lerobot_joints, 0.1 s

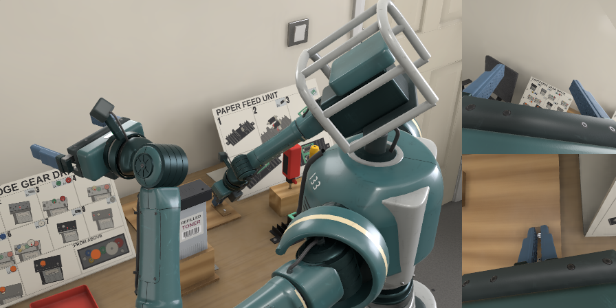R joints 63 57 -103 73 -138 34 78, 542 -467 30, 49 -23 -84, -43 -90 0, 8. L joints 69 59 -9 120 -113 77 29, 474 295 679, 95 -30 -11, -30 -95 7, 110. Torso joints 447. Base. Camera -97 1033 1184, 32 -80 -52, -93 -37 0
{"right_j1.pos": 62.8, "right_j2.pos": 56.9, "right_j3.pos": -103.3, "right_j4.pos": 73.0, "right_j5.pos": -138.2, "right_j6.pos": 34.5, "right_j7.pos": 78.1, "right_grip.pos": 7, "left_j1.pos": 69.2, "left_j2.pos": 58.9, "left_j3.pos": -9.5, "left_j4.pos": 119.5, "left_j5.pos": -112.9, "left_j6.pos": 76.9, "left_j7.pos": 29.1, "left_grip.pos": 100, "t1.pos": 447.2, "forward.pos": 0.0, "left.pos": 0.0, "turn_left.pos": 0.0}

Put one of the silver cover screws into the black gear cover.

{"right_j1.pos": 63.0, "right_j2.pos": 57.0, "right_j3.pos": -103.3, "right_j4.pos": 73.2, "right_j5.pos": -138.1, "right_j6.pos": 34.7, "right_j7.pos": 78.0, "right_grip.pos": 0, "left_j1.pos": 69.2, "left_j2.pos": 58.9, "left_j3.pos": -9.5, "left_j4.pos": 119.6, "left_j5.pos": -112.9, "left_j6.pos": 76.9, "left_j7.pos": 29.1, "left_grip.pos": 100, "t1.pos": 447.2, "forward.pos": -0.1, "left.pos": -0.1, "turn_left.pos": 0.0}
